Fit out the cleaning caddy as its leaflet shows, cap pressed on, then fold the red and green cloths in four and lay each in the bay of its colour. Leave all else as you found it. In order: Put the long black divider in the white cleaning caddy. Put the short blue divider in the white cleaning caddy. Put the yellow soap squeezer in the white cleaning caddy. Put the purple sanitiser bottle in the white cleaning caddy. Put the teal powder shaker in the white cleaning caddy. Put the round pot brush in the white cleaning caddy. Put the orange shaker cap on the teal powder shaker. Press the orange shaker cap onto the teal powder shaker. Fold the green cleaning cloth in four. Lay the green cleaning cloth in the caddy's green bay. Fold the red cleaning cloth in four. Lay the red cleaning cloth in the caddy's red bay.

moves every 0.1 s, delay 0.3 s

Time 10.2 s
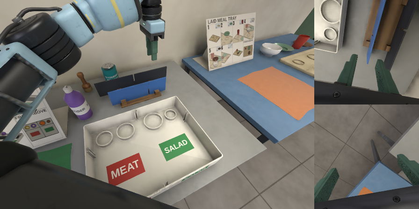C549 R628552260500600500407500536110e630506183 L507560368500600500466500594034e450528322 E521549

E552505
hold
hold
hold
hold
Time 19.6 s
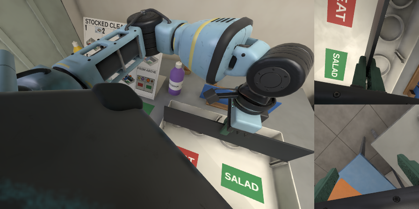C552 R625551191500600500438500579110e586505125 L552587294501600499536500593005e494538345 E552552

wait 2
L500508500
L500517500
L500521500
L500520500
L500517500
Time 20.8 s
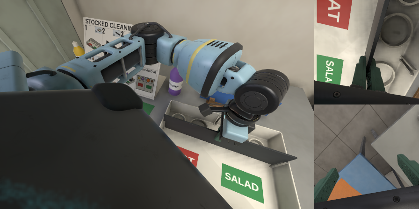C552 R625551191500600500438500579110e586505125 L552600293500600500536500593005e495545344 E552552

hold
hold
hold
L500498500
L500487500e499489501
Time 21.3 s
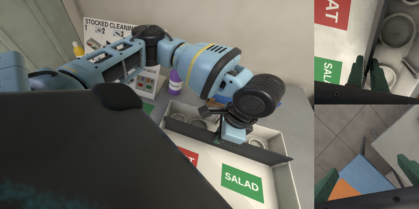C552 R625551191500600500438500579110e586505125 L552602294499600500536500593023e495546344 E552552

L501474501
L506467508
L513468515500500500504
L518477522
L522487526500500500503
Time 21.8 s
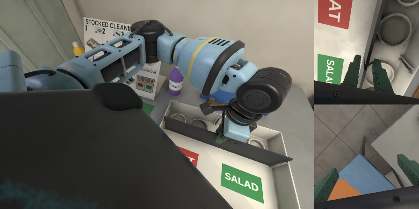C552 R625551191500600500438500579110e587505125 L553596294500600500536500593023e495542344 E552552

L526493531
L529495535e508496495
L531497538500500500500e511496493
L532497538500500500504e512497491
L532496538e515496488
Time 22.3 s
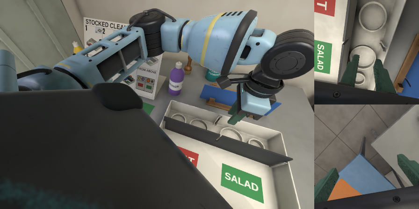C552 R625552191500600500438500579110e587505125 L563585306499600500536501593028e496538343 E552552

L531497537
L528499535
L525502530
L522513526
L519522522501500500503
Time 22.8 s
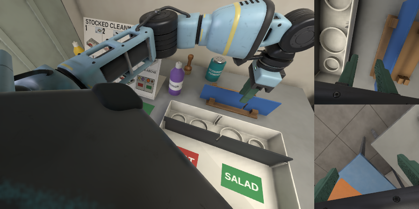C552 R625551191500600500438500579110e587505125 L579583327499600499536501593032e504536337 E552552

L511518513
L504507504
L501501501501500499500
L500500500
hold
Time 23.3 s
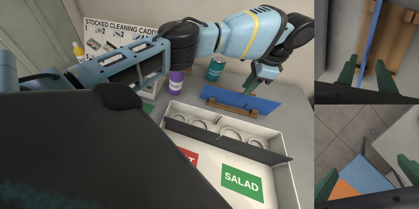C552 R625552191500600500438500579110e586505125 L590589339498600499536502593035e514539328 E552552

hold
L500509500
L499519499500500499500
L499523499
L499522499
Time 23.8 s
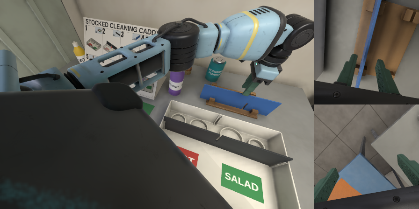C552 R625551191500600500438500579110e586505125 L590590339499600500537501593035e514539328 E552552

L500518499
L500514500
L500507500
hold
hold
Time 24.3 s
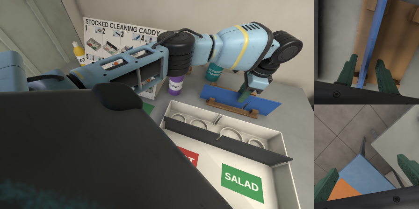C552 R625551191500600500438500579110e586505125 L589600339500600500536500593035e513545329 E552552

L500500500500500500465
hold
hold
hold
hold
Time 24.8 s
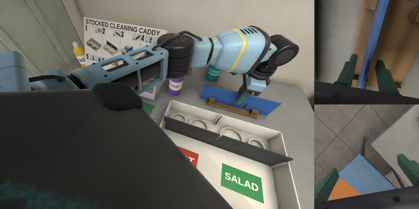C552 R625551191500600500438500579110e587505125 L589602339500600500537500593030e513546329 E552552

hold
L500497500
L500482500e500487501
L500466499500499500500
L497460496500494500500
L494465492500489500500
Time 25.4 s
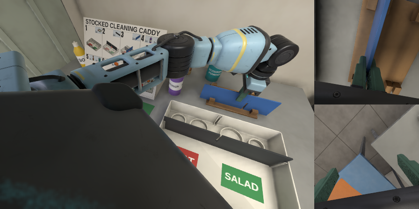C552 R625551191500600500438500579110e586505125 L589602339500600500537500593005e513546329 E552552

L490474487500485500500
L487482483500483500500
L485488481500482501500
L485490479500482500500e489494510
L484491476500482500500e487494510
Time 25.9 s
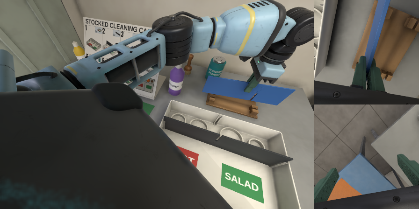C552 R625551191500600500438500579110e586505125 L587584335500600500522500597005e510537332 E552552

L482492474499482500500e489495509
L480493473499482501500e488494508
L480492473499482500500e490494507
L480493472500482500500
L481493472500482501500
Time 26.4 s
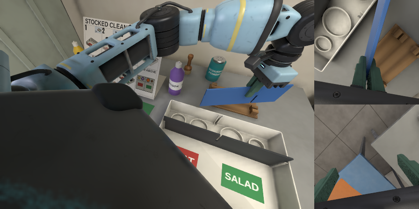C552 R625551191500600500438500579110e586505125 L578579323500600500488500599005e503534338 E552552

L481492473499482501500
L481492473499482500500
L480493473500482500500
L480493472500482500500
L481493473499482500500e499490499
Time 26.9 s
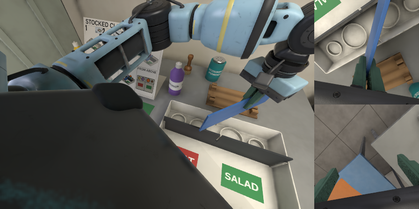C552 R625552191500600500438500579110e586505125 L568575308500600500456500590005e499531341 E552552

L482493474499482500500
L483495476500482501500
L484497478500482501500
L486501480500482500500
L487505481499482500500
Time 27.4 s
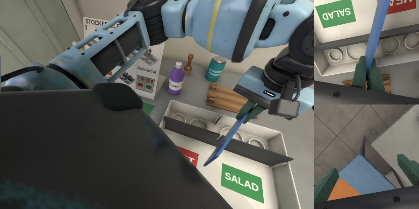C552 R625551191500600500438500579110e586505125 L557571294501600500428500570005e498527341 E552552

L490515485499484500500
L493522491500488500500
L496517496500493500500
hold
hold
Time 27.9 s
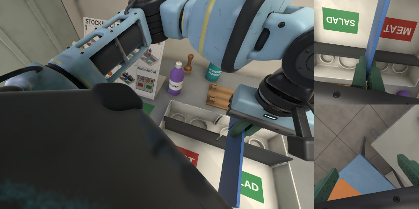C552 R625551191500600500438500579110e586505125 L550574283500600500409500542005e499527340 E552552

hold
E492502
E474506
E456511
E452512
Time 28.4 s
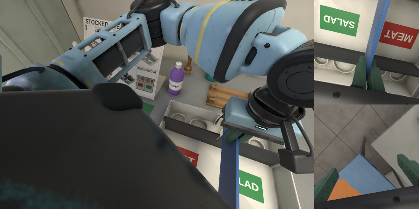C552 R625551191500600500438500579110e587505125 L549578282500600500407500537005e499529340 E552552

hold
hold
hold
hold
hold
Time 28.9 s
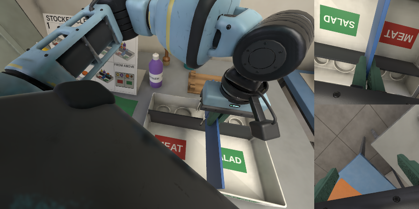C554 R630550216500600500425500566110e605504143 L539577291500600500402500518005e479528339 E541554

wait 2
L501502500
L501508501500500501500
L501511501
L501508501
L500504500
L500503501
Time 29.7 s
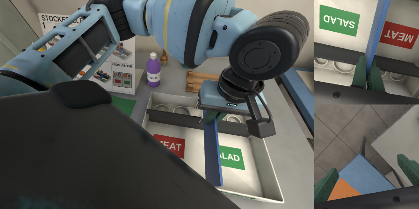C554 R631550217500600500424500565110e606504144 L538579291500600500402500517005e478529338 E540554

hold
L500502502
L500502503
L501502503
L500501502
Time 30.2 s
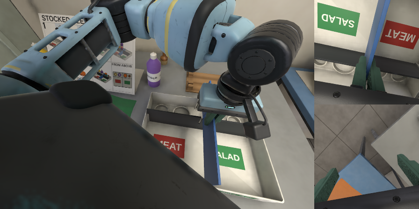C554 R631550217500600500424500565110e606504144 L539581292500600501402500517005e478530338 E540554

L500502502
L500502502
hold
hold
L500501501
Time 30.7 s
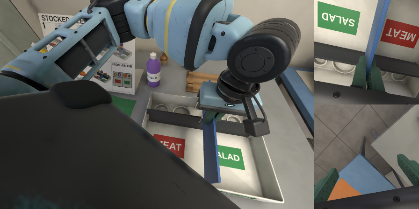C554 R631550217500600500424500565110e606504144 L539581293500600500402500518005e478530339 E540554

L500501500
L499503499501500500500
L499505499
L499505500501500500500
L499505500
